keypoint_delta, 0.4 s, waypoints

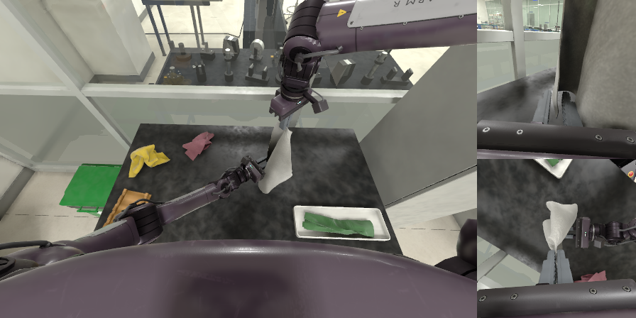R 145 426 393, 4 100 4, -79 6 -62, 2. L 136 690 425, 81 14 57, 58 0 -82, 16. Base. Head 0 58. Camera 1623, 0 85 53, 100 0 0

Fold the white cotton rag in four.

R500500500496500497504500503 L500500499495500509506500493 B500500500
